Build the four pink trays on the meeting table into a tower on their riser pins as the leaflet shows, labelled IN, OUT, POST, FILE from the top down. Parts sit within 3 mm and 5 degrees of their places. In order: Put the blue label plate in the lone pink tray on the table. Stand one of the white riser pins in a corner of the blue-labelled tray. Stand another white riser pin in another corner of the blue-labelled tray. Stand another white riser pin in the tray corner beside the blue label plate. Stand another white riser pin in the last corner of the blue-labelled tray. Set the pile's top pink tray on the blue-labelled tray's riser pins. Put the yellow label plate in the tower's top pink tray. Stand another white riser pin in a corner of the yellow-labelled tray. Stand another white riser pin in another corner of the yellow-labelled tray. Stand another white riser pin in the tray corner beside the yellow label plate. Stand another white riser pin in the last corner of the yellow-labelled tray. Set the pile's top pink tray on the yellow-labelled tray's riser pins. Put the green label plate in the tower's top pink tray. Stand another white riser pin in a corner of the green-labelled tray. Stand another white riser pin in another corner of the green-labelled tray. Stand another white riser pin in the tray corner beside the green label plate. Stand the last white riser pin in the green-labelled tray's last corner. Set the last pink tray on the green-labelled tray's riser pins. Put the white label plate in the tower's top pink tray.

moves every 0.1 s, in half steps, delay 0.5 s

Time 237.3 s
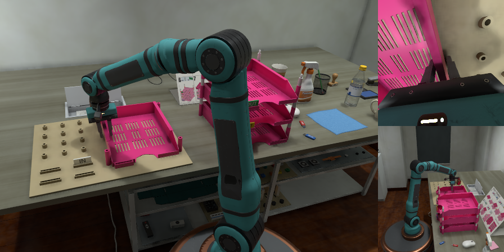C531 R424677517506600502407506465014

R509428501
R517402504
R525378506
R535368508
R541364510
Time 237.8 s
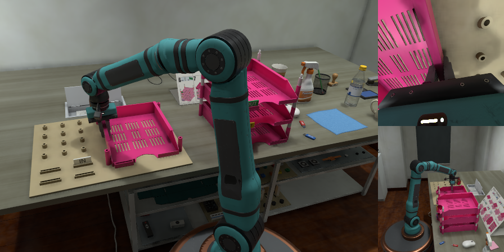C531 R424675517505600502407505465014

R546366510
R547366511
R552366512
R553366513
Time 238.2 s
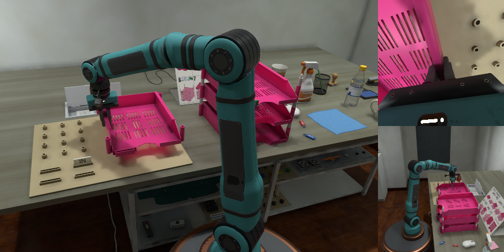C531 R427658517505600502407505465014

R558368514
R563372517
R570376517
R581384519
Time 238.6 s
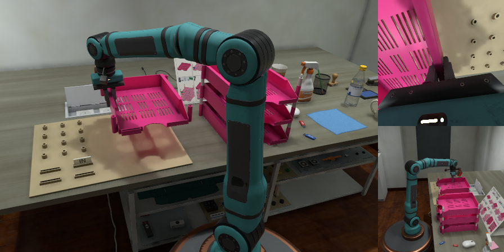C531 R434637519505600502407505465014

R591392521
R602404523
R609416527
R619428529
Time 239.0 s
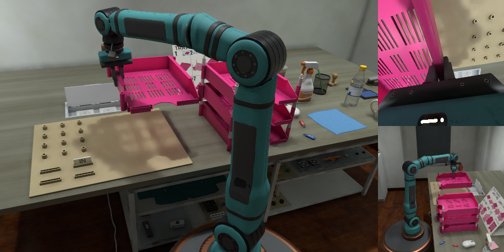C531 R445615522505600502407505465014

R624440533
R630452531
R633464533
R636476533
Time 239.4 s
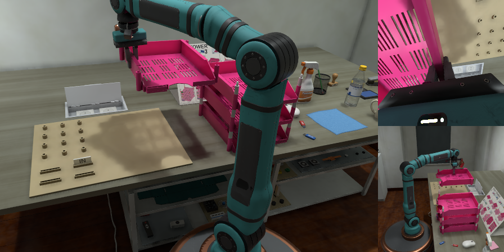C531 R458601526505600501407505464014

R638484534
R638492534
R638496534
R638500534
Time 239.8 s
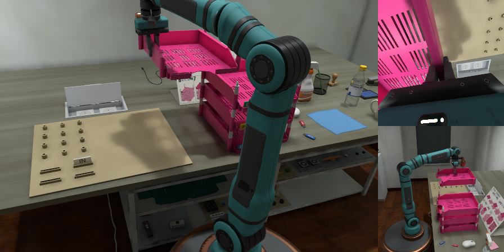C531 R478593531504600501407505464014

R638504534
R638508534
R638512534
R631520532
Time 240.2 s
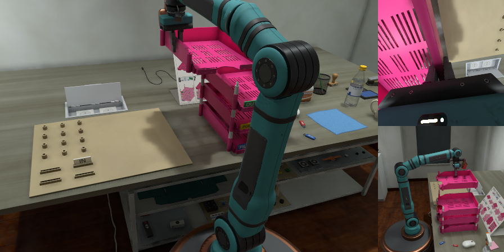C531 R499592537504600501407504464014

R622530529500502496500
R593540522
R560542515
R529532507
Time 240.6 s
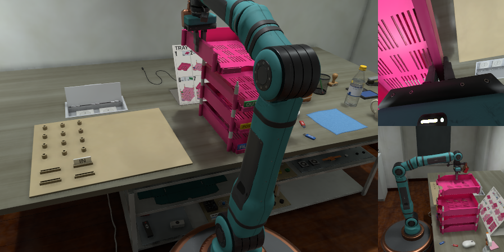C531 R521593543504600501407504464014

hold
hold
hold
R502498497
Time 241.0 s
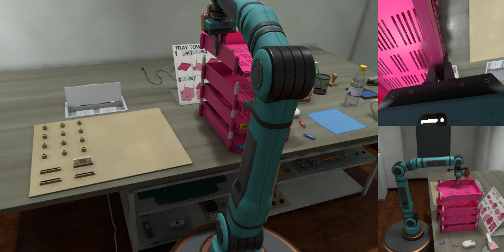C531 R537598547504600501406504465014

hold
R501498498502500497500
hold
R501500498
